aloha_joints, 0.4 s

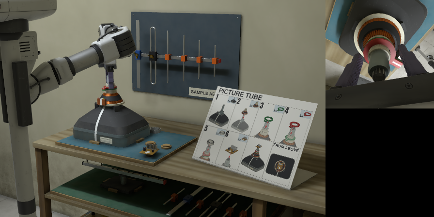R joints 27 108 -92 84 108 -90 94, 791 151 245, 0 -1 -100, -62 -78 0, 66. Torso joints 585. Camera -603 -1188 632, 77 59 -25, 60 -80 0
[0.478, 1.890, -1.608, 1.458, 1.885, -1.576, 1.647, 0.60, 0.585]

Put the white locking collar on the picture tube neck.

[0.469, 1.932, -1.590, 1.418, 1.924, -1.613, 1.626, 0.60, 0.586]
